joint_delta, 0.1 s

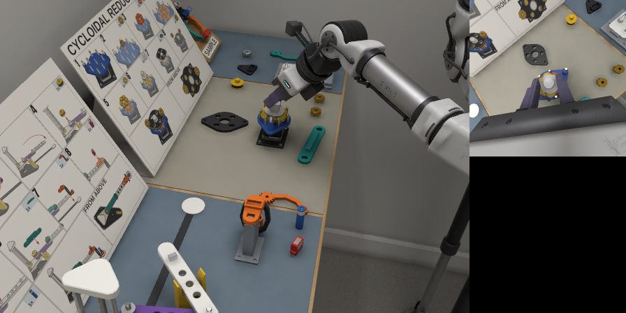R joints -104 89 76 142 90 64 -17, 606 105 103, 55 -25 -80, -40 -92 1, 31. Torso joints 586. Camera 399 1013 697, 24 -74 -63, -95 -32 2

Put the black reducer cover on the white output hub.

R568547486452491523435540
